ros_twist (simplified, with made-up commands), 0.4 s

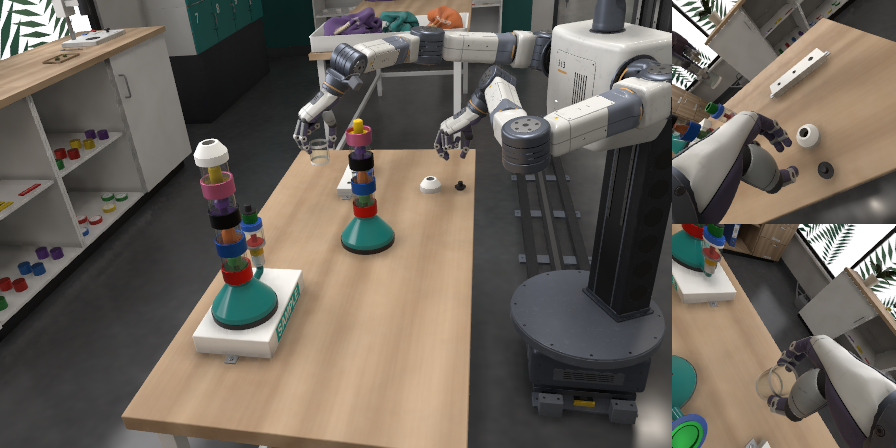R 771 -116 211, 0 0 -100, 100 5 0, 43, tips 15 18 124, 24 76 125, 7 76 125, -10 43 56, -22 42 51. L 401 -105 118, 0 0 -100, -91 41 0, 28, tips 15 -25 124, 24 -68 125, 7 -68 125, -10 -40 66, -22 -40 59. Camera 1014 1243 756, -17 -85 -49, -96 24 -10

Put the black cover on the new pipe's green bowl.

right_twist: {linear: {x: 0.000, y: 0.000, z: 0.000}, angular: {x: 0.00, y: 0.00, z: 0.00}}
right_gripper: {position: 0.028}
right_thumb: {thumb_x: 0.000, thumb_y: 0.000, thumb_z: 0.000}
right_index: {index_x: 0.000, index_y: 0.000, index_z: 0.000}
right_middle: {middle_x: 0.000, middle_y: 0.000, middle_z: 0.000}
right_ring: {ring_x: 0.000, ring_y: 0.000, ring_z: 0.000}
right_little: {little_x: 0.000, little_y: 0.000, little_z: 0.000}
left_twist: {linear: {x: -0.048, y: -0.020, z: -0.147}, angular: {x: 0.00, y: -0.01, z: -0.11}}
left_gripper: {position: 0.029}
left_thumb: {thumb_x: 0.000, thumb_y: 0.000, thumb_z: 0.000}
left_index: {index_x: 0.000, index_y: 0.000, index_z: 0.000}
left_middle: {middle_x: 0.000, middle_y: 0.000, middle_z: 0.000}
left_ring: {ring_x: 0.000, ring_y: 0.000, ring_z: 0.000}
left_little: {little_x: 0.000, little_y: 0.000, little_z: 0.000}
